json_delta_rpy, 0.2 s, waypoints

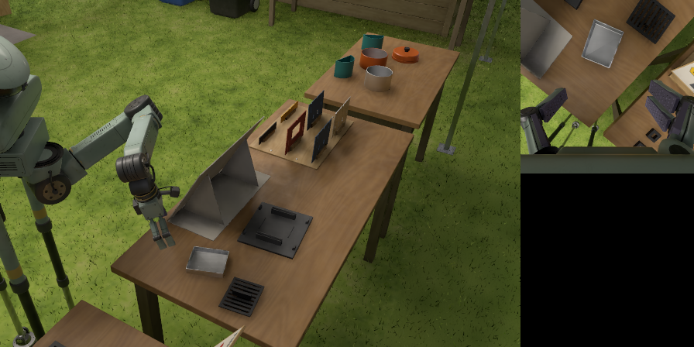R 602 -189 179, 26 5 -96, 16 -99 -1, 120. Base. Camera 773 -1246 1183, 7 80 -60, 100 -7 3

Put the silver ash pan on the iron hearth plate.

{"arm": {"position": {"x": 44.7, "y": 15.7, "z": -28.0}, "rotation": {"roll": 0.0, "pitch": -3.1, "yaw": -6.9}}}
